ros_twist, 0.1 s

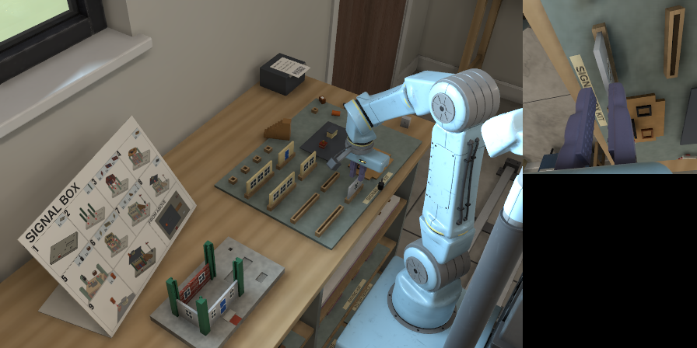R 341 -135 90, 0 0 -100, 100 -2 0, 13. Base. Camera -74 863 1062, 43 -60 -68, -82 -58 0

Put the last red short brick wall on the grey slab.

twist: {linear: {x: 0.002, y: -0.001, z: -0.067}, angular: {x: 0.00, y: 0.00, z: 0.00}}
gripper: {position: 0.013}
cmd_vel: {linear: {x: 0.000, y: 0.000}, angular: {z: 0.00}}
